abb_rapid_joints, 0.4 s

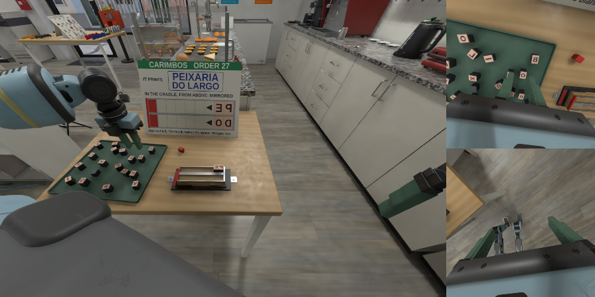R joints 138 52 -80 123 -68 104 -106, 400 -219 215, 0 0 -100, 0 -100 0, 110. L joints -22 96 54 111 94 -88 42, 426 472 78, 1 0 -100, 28 -96 0, 29. Torso joints 338. Base. Camera 211 33 440, 64 29 -71, 41 -91 0
T_ROB_R: MoveAbsJ [138.3,52.0,-79.7,122.6,-68.3,103.8,-105.9], vmax, fine, tool0;
T_ROB_R: g_MoveTo 110.0;
T_ROB_L: MoveAbsJ [-21.6,96.5,53.6,110.8,93.5,-88.2,42.4], vmax, fine, tool0;
T_ROB_L: g_MoveTo 29.1;
Set_torso [337.8];
Set_base [0.0,0.0,0.0];

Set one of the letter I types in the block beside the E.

T_ROB_L: MoveAbsJ [-18.7,90.1,52.8,103.1,90.1,-91.6,50.5], vmax, fine, tool0;
Set_base [0.0,0.1,0.0];
